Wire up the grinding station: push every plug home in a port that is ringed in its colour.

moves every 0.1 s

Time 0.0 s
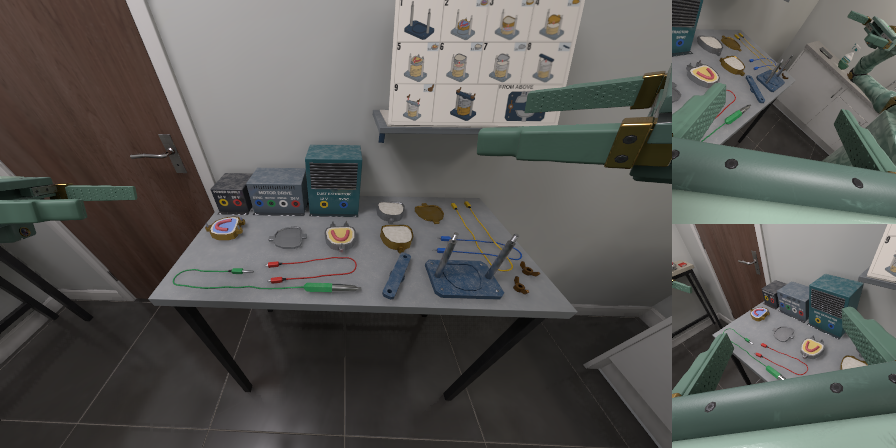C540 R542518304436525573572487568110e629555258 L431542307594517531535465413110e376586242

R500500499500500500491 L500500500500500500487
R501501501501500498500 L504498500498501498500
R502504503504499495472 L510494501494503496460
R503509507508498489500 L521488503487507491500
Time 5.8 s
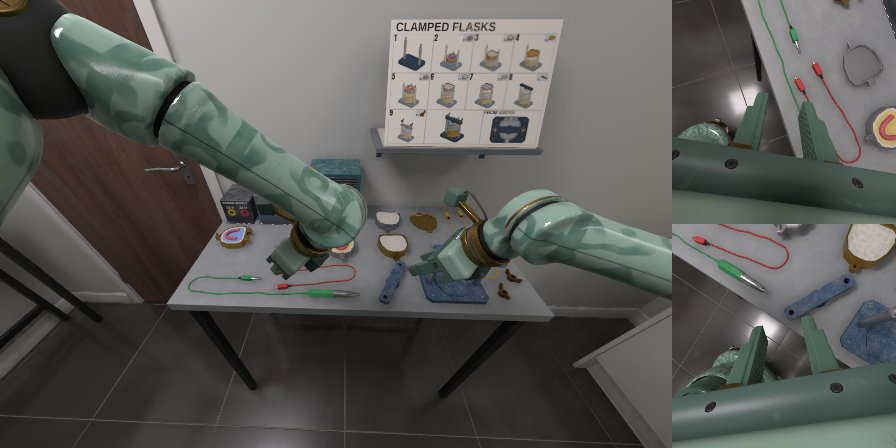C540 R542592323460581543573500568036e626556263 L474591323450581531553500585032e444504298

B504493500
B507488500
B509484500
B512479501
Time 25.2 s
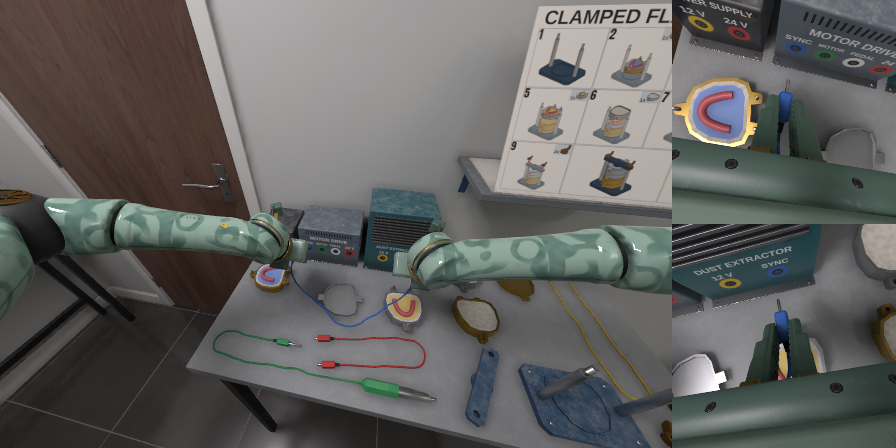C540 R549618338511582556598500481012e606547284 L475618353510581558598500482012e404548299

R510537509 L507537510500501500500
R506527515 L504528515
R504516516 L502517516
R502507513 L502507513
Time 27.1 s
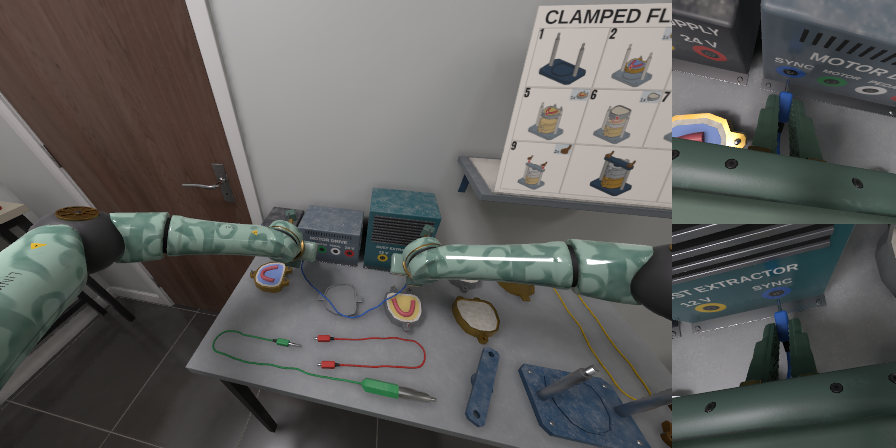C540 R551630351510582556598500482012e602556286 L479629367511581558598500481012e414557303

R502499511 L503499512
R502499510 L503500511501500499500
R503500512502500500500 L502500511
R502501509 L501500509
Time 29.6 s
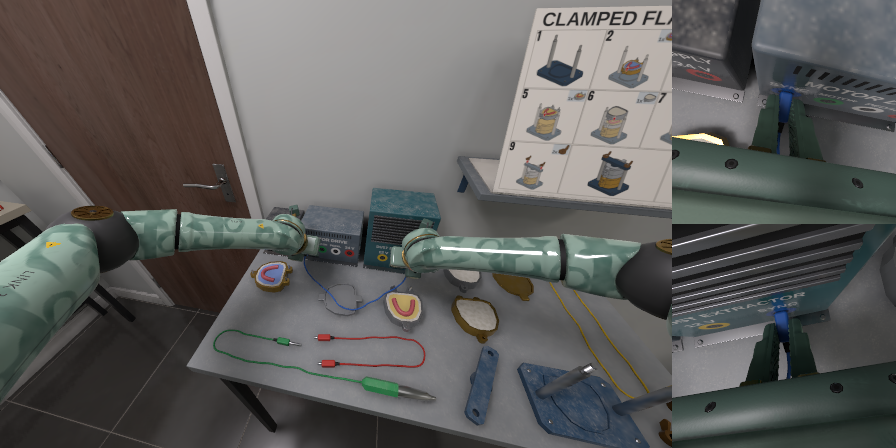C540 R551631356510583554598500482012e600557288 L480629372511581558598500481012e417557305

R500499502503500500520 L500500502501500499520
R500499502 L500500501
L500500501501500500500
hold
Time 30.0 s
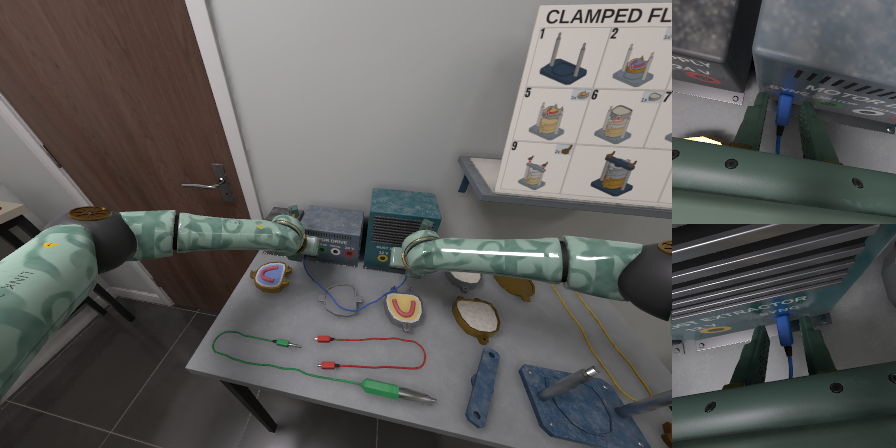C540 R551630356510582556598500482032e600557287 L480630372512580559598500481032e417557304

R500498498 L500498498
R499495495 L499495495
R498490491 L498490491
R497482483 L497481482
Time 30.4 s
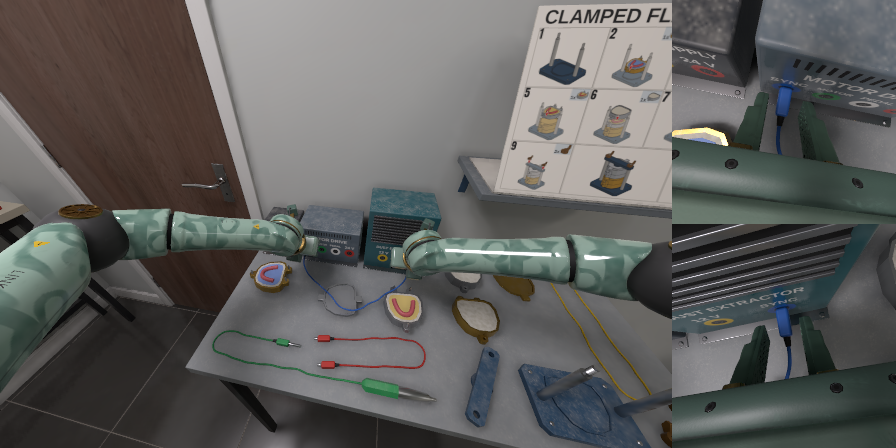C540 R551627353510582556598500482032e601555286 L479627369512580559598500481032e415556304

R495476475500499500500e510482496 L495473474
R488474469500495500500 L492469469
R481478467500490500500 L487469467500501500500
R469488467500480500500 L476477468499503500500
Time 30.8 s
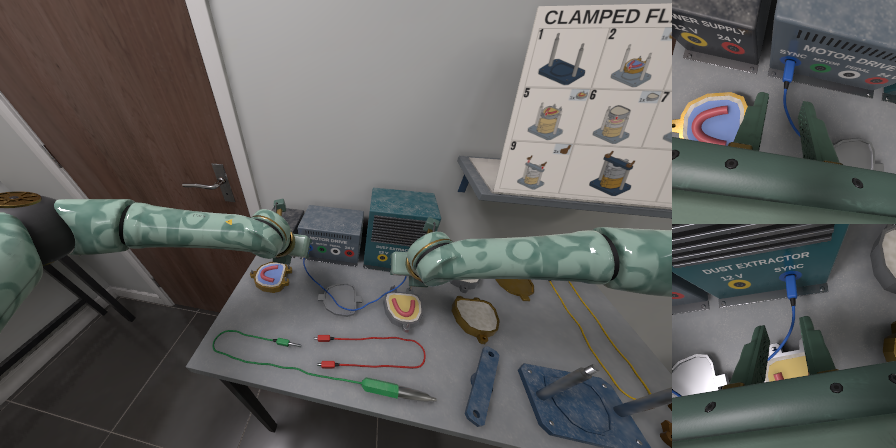C540 R544617340503581558600501494032e606549284 L475614356513580559598500479032e405549300

R459497467500471499503 L465486470499506500500e457488473
R452503466500466499500 L454493471499508500500e451492463
R450505466500464500500 L450497473499509500500
R451505465500463501500 L454499476499509500500
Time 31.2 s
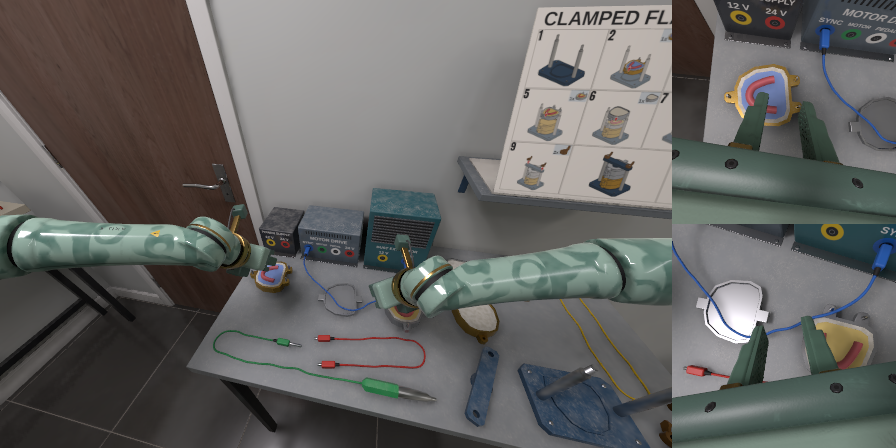C540 R525619325475581553590499543035e606550285 L456612344519580557595500468032e385546285

R452505464500463501500 L461499480499508501500
R453507464499465501500 L472500486499505501500
R455509466499468501500 L483500492499503500500
R463514472500476501500 L492500496
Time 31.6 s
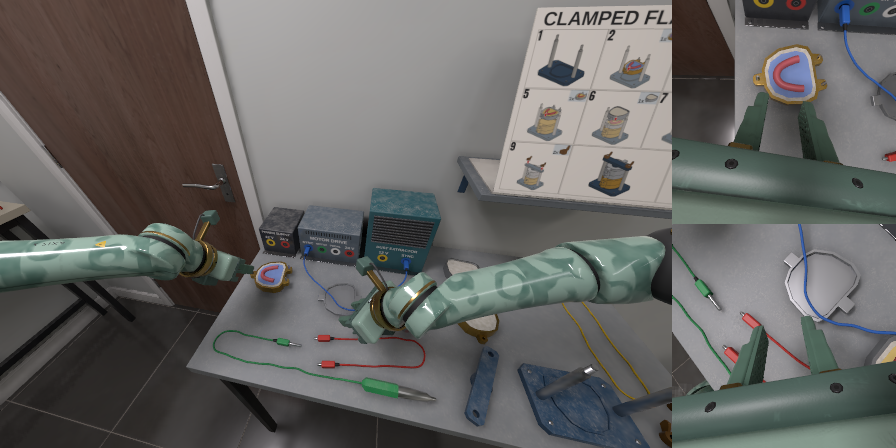C540 R507621312454580537563500578035e600551288 L445611339523581555592500461032e375546272

R472518478500486500500
R482516485500494500500
R490511492
R496505496
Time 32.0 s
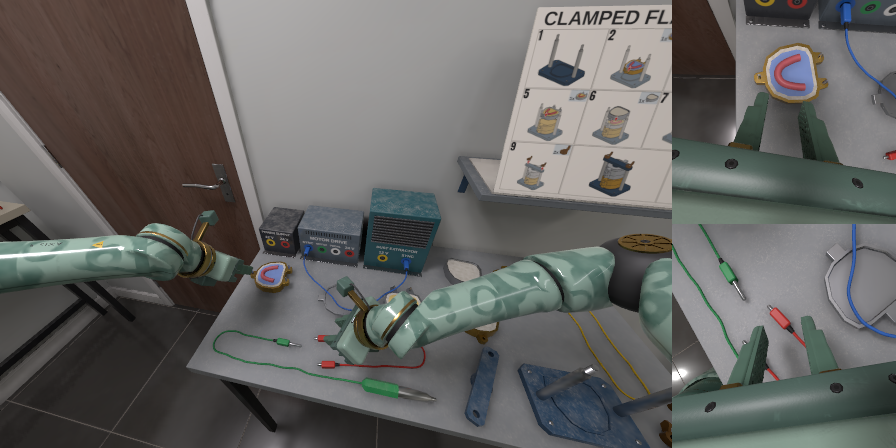C540 R498628305449580531552500585035e594557290 L445611339523581554592500461032e374546271

hold
hold
R500500500
R499501500500499500500
R496505501
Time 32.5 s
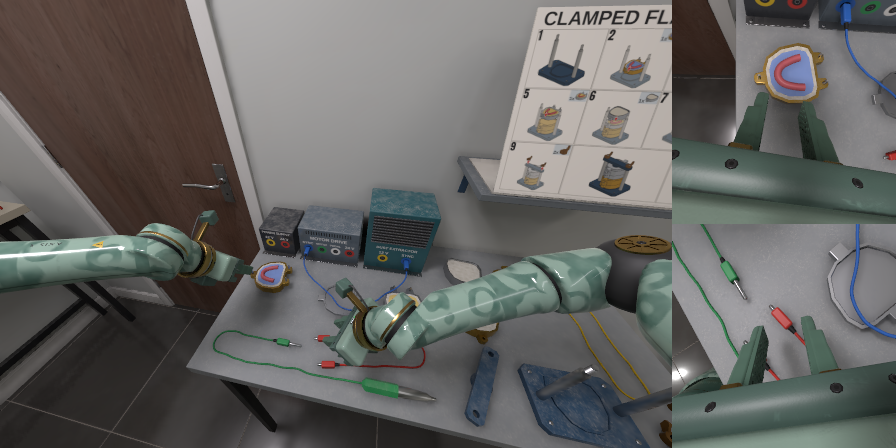C540 R498628305449580531552500586035e593558290 L445611339523581554592500461032e374546271

R492509503500499500500
R488516504500498500500
R487520504
R491518503
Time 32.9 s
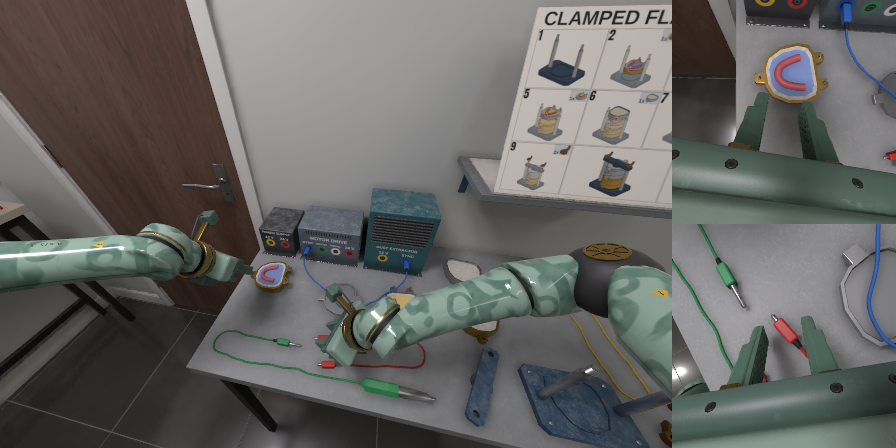C540 R493636307448580530550500587035e588562291 L445611339523581554592500461032e374546271

R496514501
R499509499
R500504499
hold
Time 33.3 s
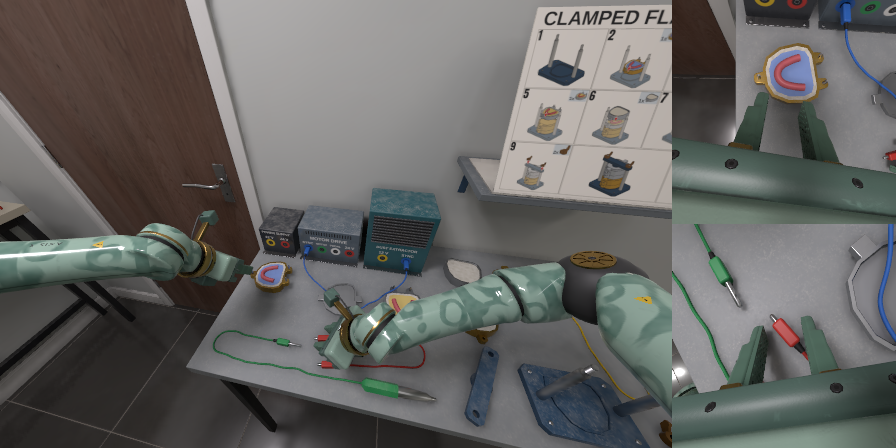C540 R492639307448580530550500587035e587565291 L445611339523581554592500461032e374546271

hold
R500500500500500500465
hold
hold
hold
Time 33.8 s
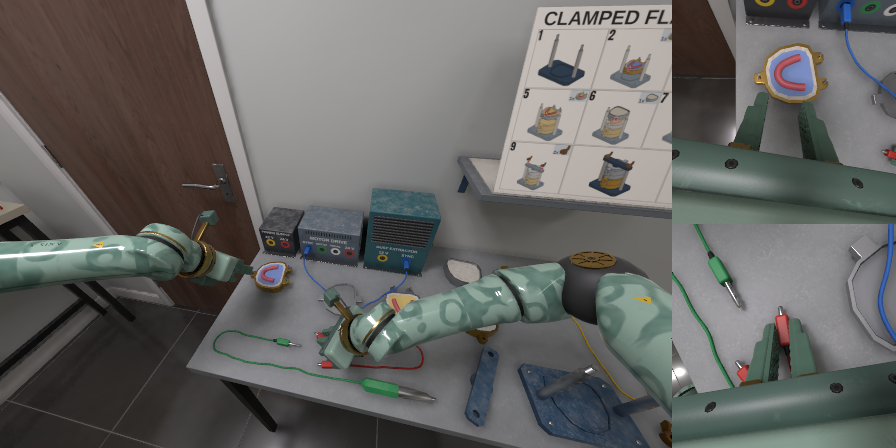C540 R492639307448580530550500587012e586566291 L445611339523581554592500461032e374546271

hold
hold
R500493500
R500485500
R501475502500502500500
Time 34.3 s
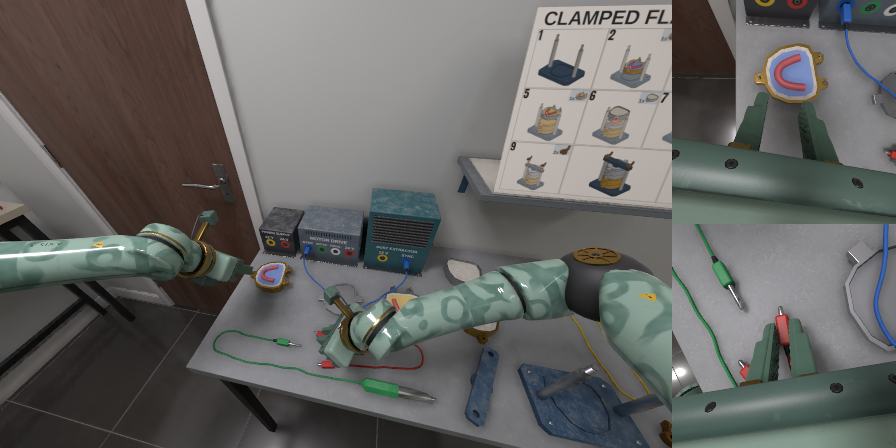C540 R492636307448580530550500587012e587563292 L445611339523581554592500461032e374546271

R502470506500506500500
R505474517500516500500
R509482528501526500500
R512488535501533500500
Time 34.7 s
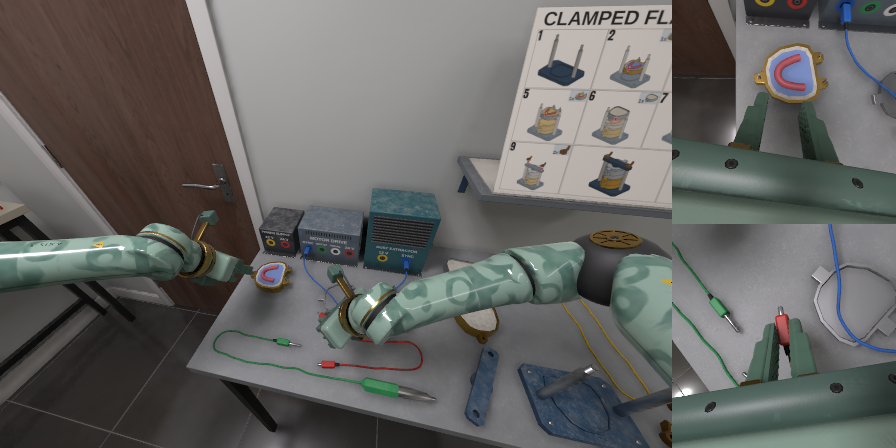C540 R495626314456580541568500573012e587558293 L445611339523581554592500461032e374546271

R514491538501537500500
R515492540501539500500
R515492539502540500500
R515492537502539500500
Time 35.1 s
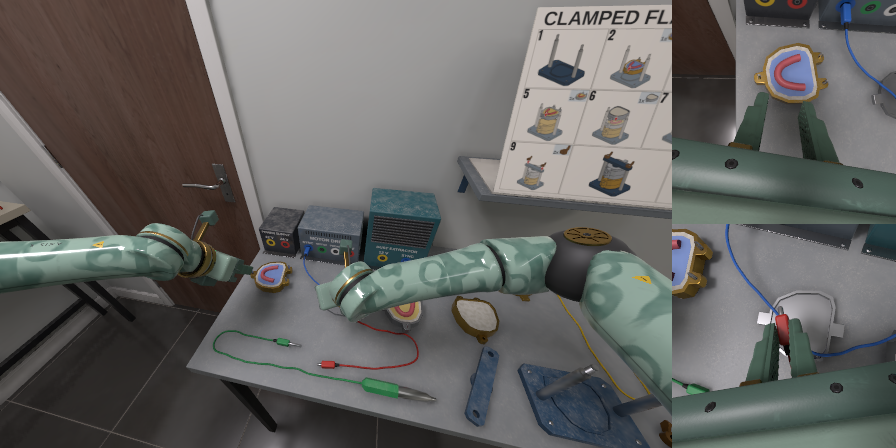C540 R501623331485580557597500525012e578558295 L445611339523581554592500461032e374546271

R515494535501536500500
R513501532501527500500
R510509530501517500500
R508515528501508500500
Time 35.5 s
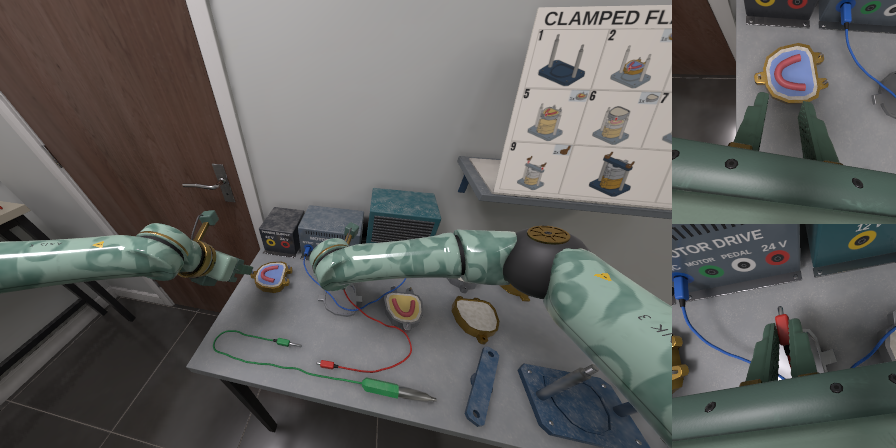C540 R506624346509580559599500484012e568560296 L445611339523581554592500461032e374546271

R506517527
R505514521
R504507515
R502503508
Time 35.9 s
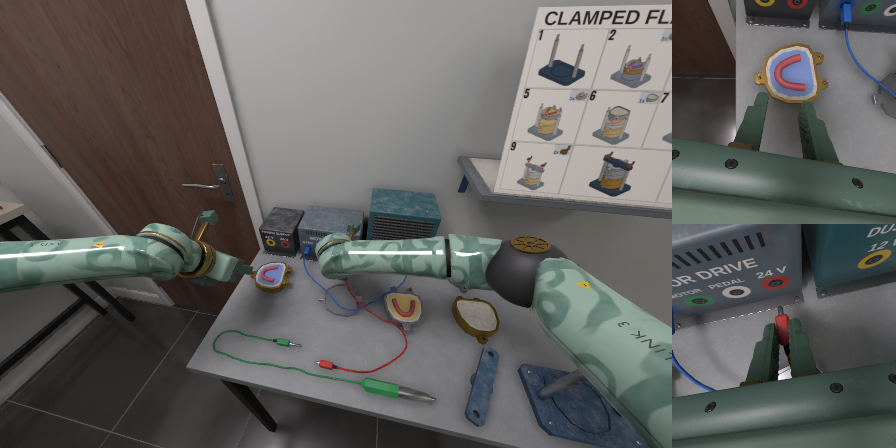C540 R508629355511580559598500482012e565563296 L445611339523581554592500461032e374546271

hold
hold
hold
hold
R501502504499500500500
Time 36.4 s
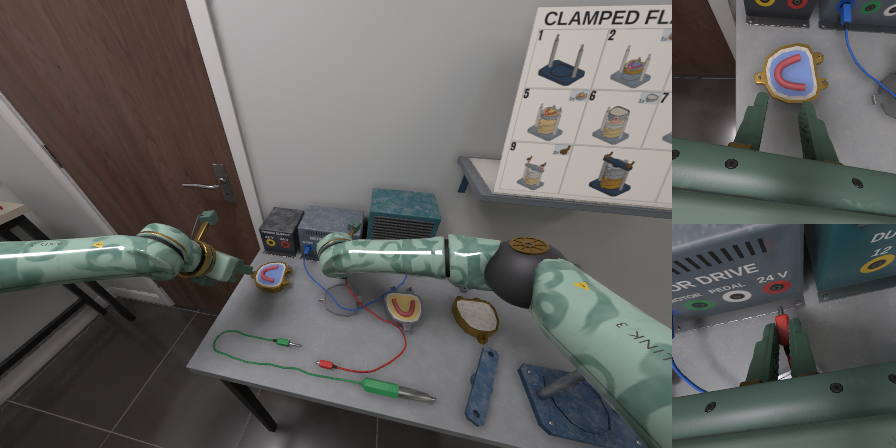C540 R508630356510580559598500482012e565563296 L445611339523581554592500461032e374546271

R502503509
R502503511
R502502511
R502500510
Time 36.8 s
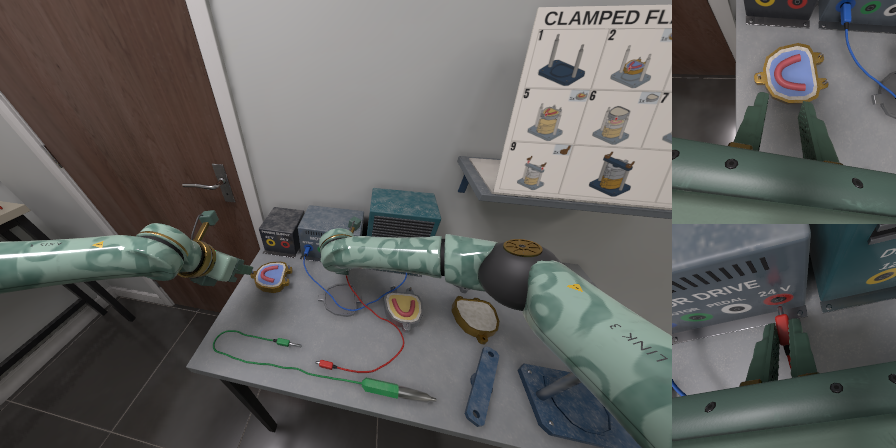C540 R509631361511581558598500482012e563564296 L445611339523581554592500461032e374546271

R502499510
R502500510501500500500
R502500510
R502500509
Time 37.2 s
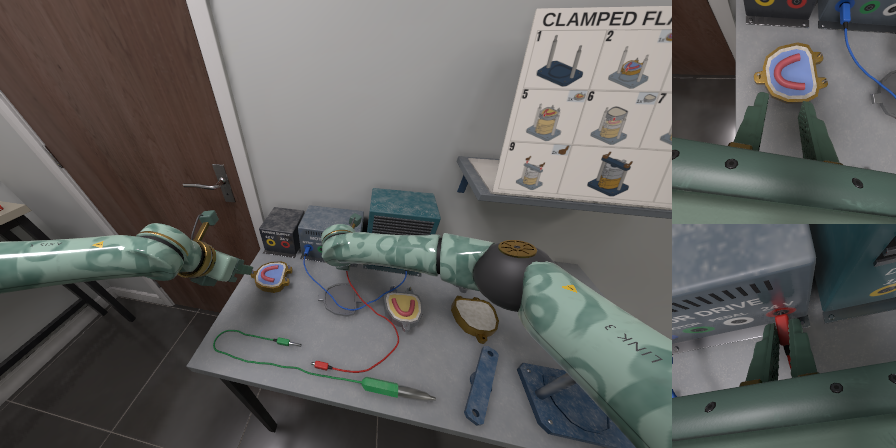C540 R509631364511581558598500482012e562565296 L445611339523581554592500461032e374546271

hold
hold
hold
hold
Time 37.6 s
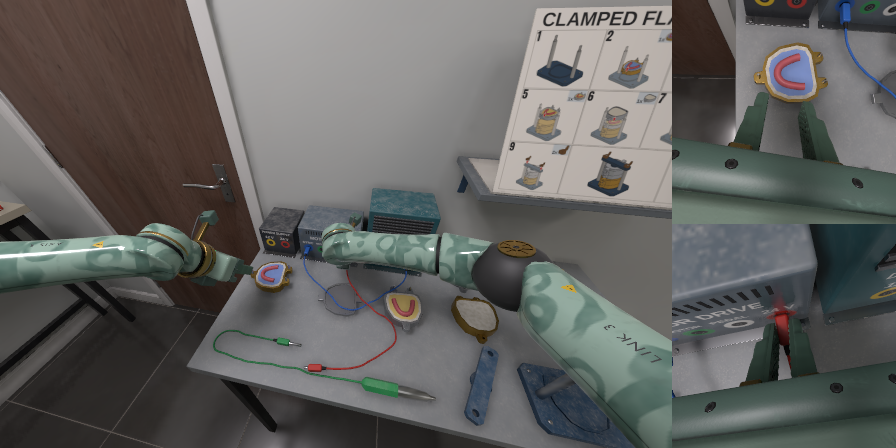C540 R509631365511581558598500482012e561565296 L445611339523581554592500461032e374546271

hold
R502500508503500500500 L501501500500499500500
R502500510 L502501499500498500500
R503500513504500499500 L505502497500496500500
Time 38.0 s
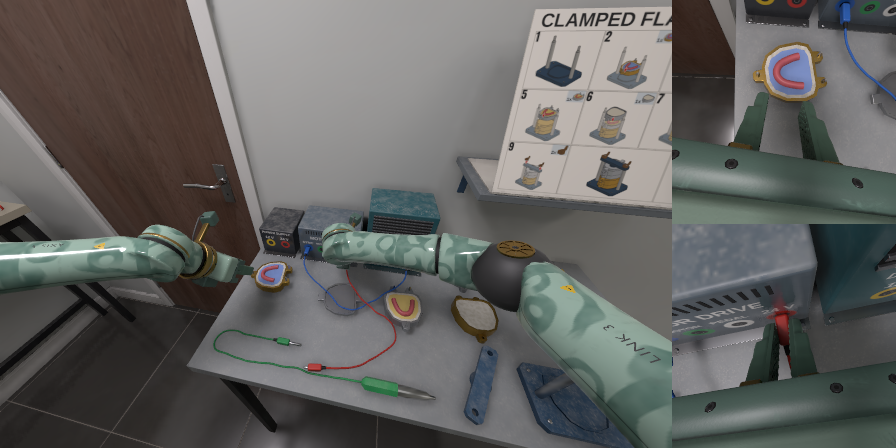C540 R509631365510581558598500482012e561565296 L445611339522581555593500463032e374546272

R503500515 L508503495500493500500
R503500516503500500500 L511503493499490500500
R503500515502500501500 L514504491499488500500
R503500512 L516504489500486500500
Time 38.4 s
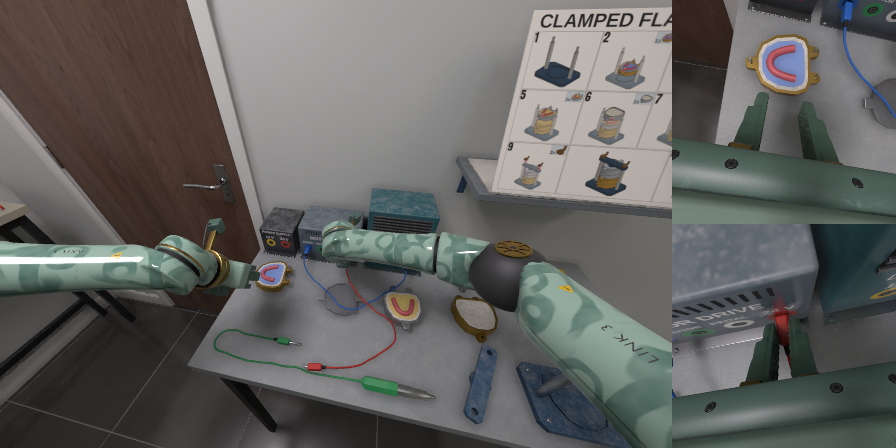C540 R509631366511582557598500482012e560565297 L451612334513581558598500478032e378547278

R502500508503500500500 L518505486500484500500
R501500504 L521505483500482500500e531501534
R500500501503500500520 L522505481500480500503e538502537
L522504480500480500500
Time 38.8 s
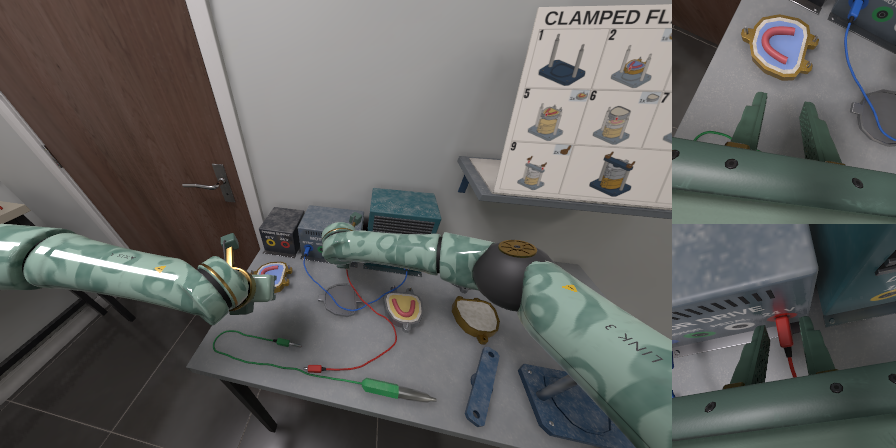C540 R509631364511581558598500482032e562565295 L460614325497581559600500506035e390548290

R500500498 L522504479500480500500
R501495494 L522503478500480501500
R503489491 L522503478500480501500
R505481483 L522503478501480500500
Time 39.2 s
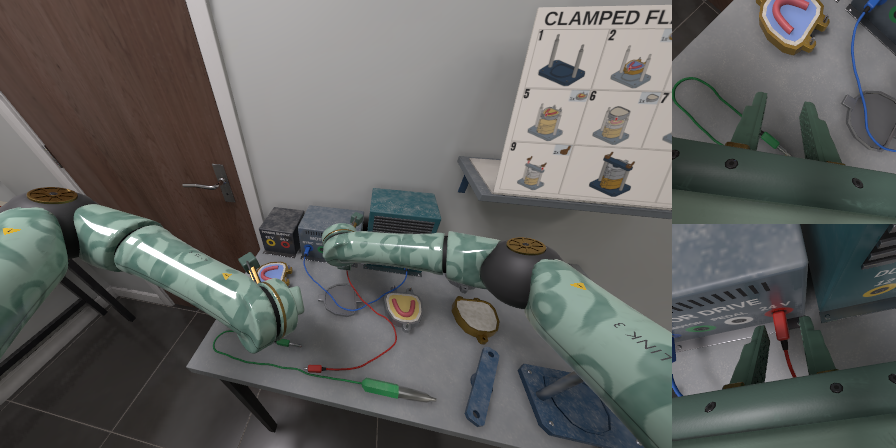C540 R510628362511580559598500482032e564564296 L469616315480581555594500534035e412549303

R509474476 L522503478501480500500
R516470473500499500500 L522503477500480500500
R525470473500498500500 L522503477500480499500
R536474476499496500500 L522504477500480499500
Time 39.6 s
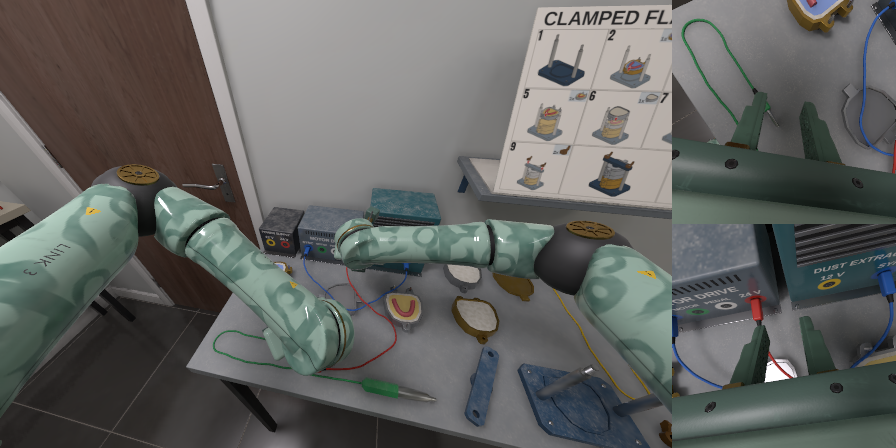C540 R519616350509580560599501485032e578556296 L478618306465581547580500560035e437544309

R546477478499495500500 L523504477500480500500
R552479479499495500500 L523504477500481500500
R553479479498495500500 L522505477499482500500
R553480479498494499500 L520508479499485499500
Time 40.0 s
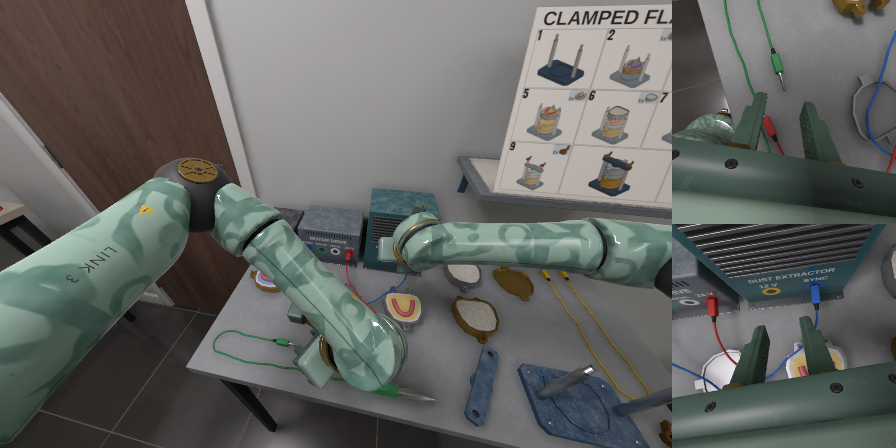C540 R541606342504580559600501493032e602550287 L488620296453581535560500580035e457541308

R552480480499494499500 L518510482500489499500
R553480480499495500500 L515511485500493500500
R552480479499495500500 L512512488500496500500
R546482481499495500500 L509511491500498499500
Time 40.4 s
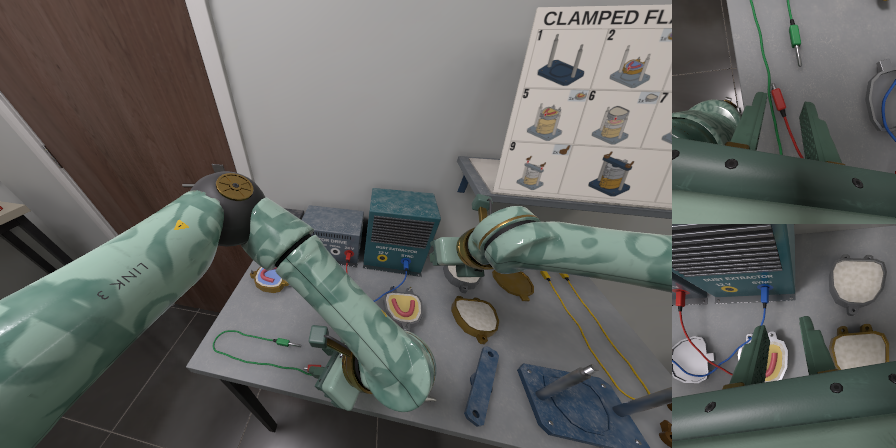C540 R563598333499580560600500501032e623545268 L494626290449581531552500586035e468544305

R538485485499496500500 L506509494500499499500
R527489490499497500500 L504506496
R516493494 L502503498
R508497497 L501501499
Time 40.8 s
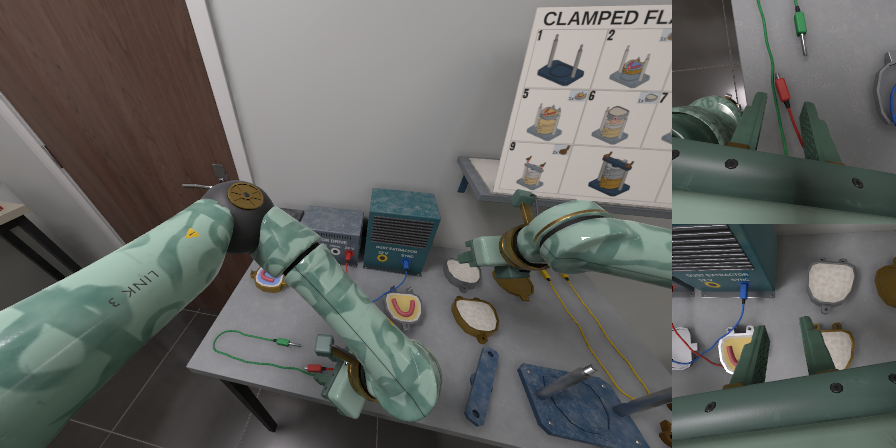C540 R573594330497581559600500505032e632544254 L496628289450581530551500586035e470546304

hold
hold
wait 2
L495505502
L490510505e489512504
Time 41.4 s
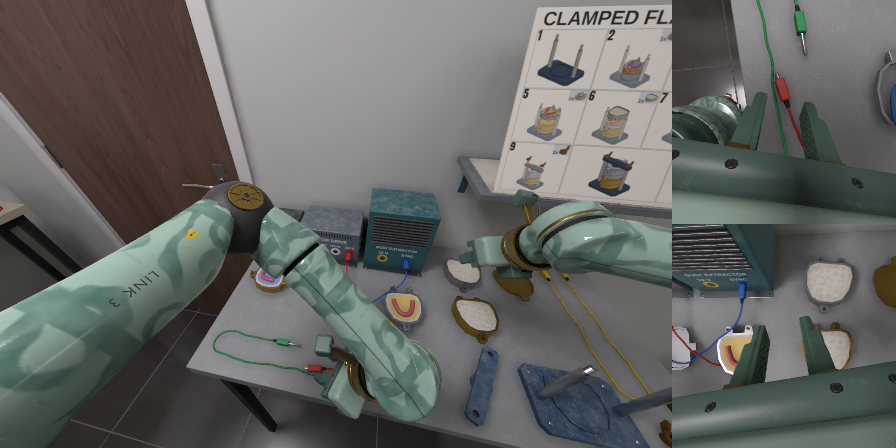C540 R573594329497581559600500505032e632544254 L495629289450581530551500586035e470547304

Re500496500 L486516508
L485519509500501500500
L489519506
L495515502
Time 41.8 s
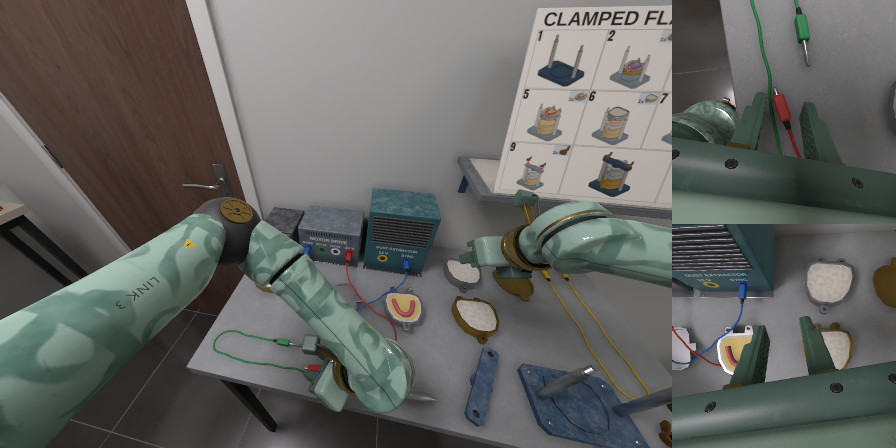C540 R573594329497581559600500505032e632543254 L490637292450581531552500586035e464554306

L498509500
L499504500
L500501500
hold
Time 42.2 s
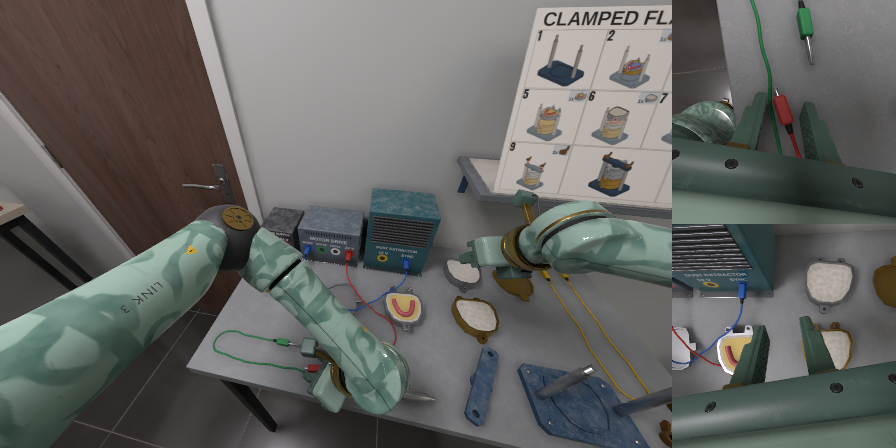C540 R573594329497581559600500505032e632543254 L490639293450581531552500585035e464557305

L500500499500500500465
hold
hold
L500500500
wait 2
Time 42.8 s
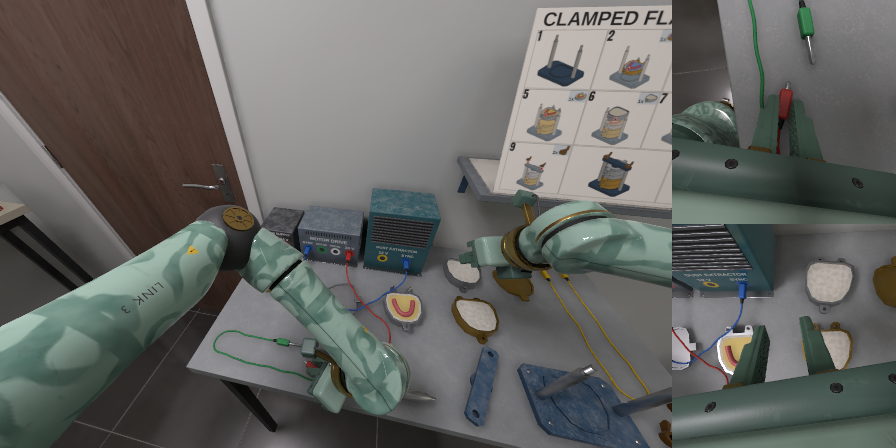C540 R573594329497581559600500505032e632543254 L490639292450581531552500586012e464557305

L500494500
L500486500
L500474500
L499465500
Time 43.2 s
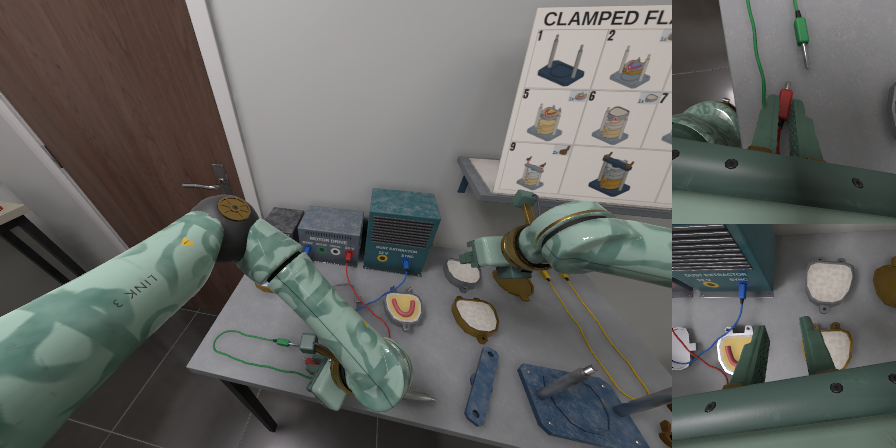C540 R573594329497581559600500505032e632543254 L490635292450581531552500585012e463551306

L497463504500502500500e492471503
L493467512500506501500
L485478527500515501500
L477489541500523501500
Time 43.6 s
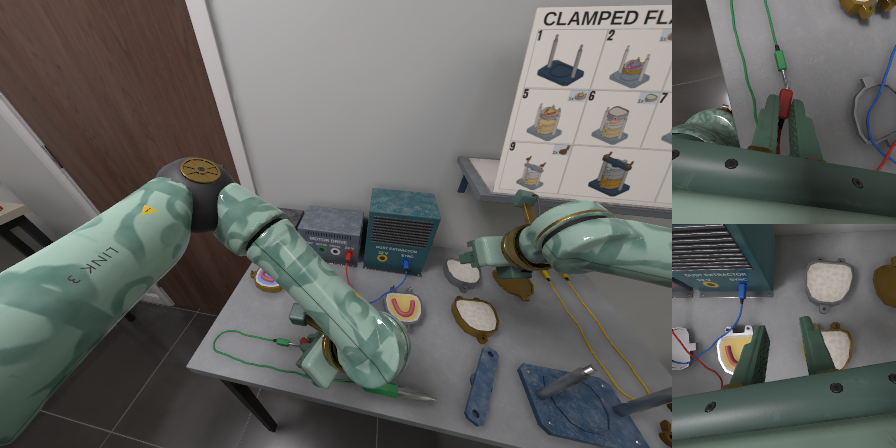C540 R573594329497581559600500505032e632543254 L488621296452581534558500581012e455541308

L471495549500527500500e428516506
L470497553500530500500
L470499553500531500500
L470499553501531500500
